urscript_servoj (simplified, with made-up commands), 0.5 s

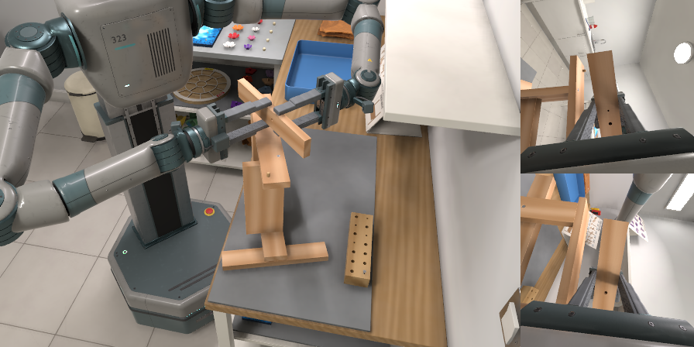R joints 78 31 -96 127 137 7 27, 441 163 1170, 0 100 0, 0 0 100, 50. L joints 70 73 -85 116 -2 48 -13, 484 176 1170, -1 -100 0, 0 0 100, 50. Torso joints 770. Base. Camera 1152 -303 1818, -60 38 -71, 54 84 -1
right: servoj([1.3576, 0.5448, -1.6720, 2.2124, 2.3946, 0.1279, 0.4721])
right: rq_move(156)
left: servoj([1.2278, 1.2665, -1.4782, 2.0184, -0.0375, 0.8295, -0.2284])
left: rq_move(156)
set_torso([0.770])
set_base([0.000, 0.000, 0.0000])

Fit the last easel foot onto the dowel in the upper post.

right: servoj([1.3596, 0.5451, -1.6741, 2.2130, 2.3959, 0.1298, 0.4725])
right: rq_move(176)
left: servoj([1.2268, 1.2749, -1.4762, 2.0143, -0.0355, 0.8423, -0.2280])
left: rq_move(116)
set_base([0.000, 0.000, -0.0003])
